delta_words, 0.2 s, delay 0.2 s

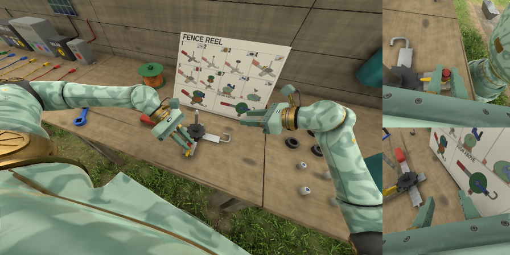R 210 365 318, -63 58 52, 64 0 77, 48. L -10 388 216, 66 60 -45, -55 -1 -83, 17. Base. Camera 454, 0 80 60, 100 0 0

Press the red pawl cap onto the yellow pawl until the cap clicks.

R right 0 L down 7 tipaway 0 close 16 B500500500
